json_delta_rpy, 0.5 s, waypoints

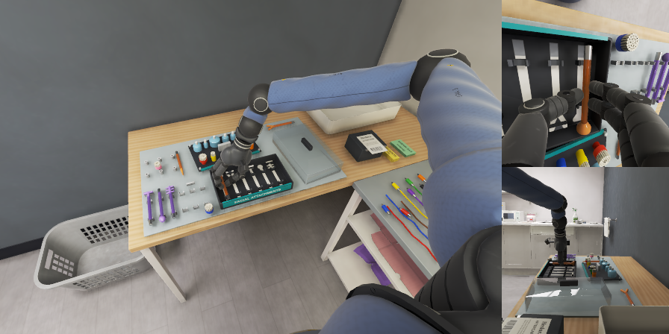R 711 -166 52, 2 40 -92, 6 91 40, 6, tips 0 -14 177, 15 14 178, -15 15 178. Camera 131 -37 759, 63 -26 -73, -38 -93 0

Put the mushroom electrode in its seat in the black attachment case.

{"arm": {"position": {"x": -1.0, "y": -0.7, "z": -10.7}, "rotation": {"roll": 0.0, "pitch": 0.1, "yaw": 0.3}, "grip": 0.00, "thumb": {"thumb_x": 0.0, "thumb_y": 6.8, "thumb_z": -2.6}, "index": {"index_x": 0.0, "index_y": -5.5, "index_z": -1.7}, "middle": {"middle_x": 0.0, "middle_y": -4.9, "middle_z": -1.9}}}
